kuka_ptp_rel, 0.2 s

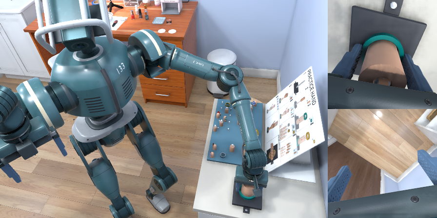R joints -6 125 39 117 -45 98 -136, 306 -282 490, 0 0 -100, 0 100 0, 110. L joints 74 36 -106 63 -90 62 -22, 541 282 33, 0 0 -100, -78 -63 0, 67. Torso joints 404. Base. Camera 837 -217 1036, -61 36 -70, 59 80 -10

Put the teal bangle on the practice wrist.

L: PTP_REL {A1 0.01, A2 -0.06, A3 0.01, A4 -0.11, A5 -0.02, A6 -0.01, A7 -0.04}
L: GRIP(80.7)
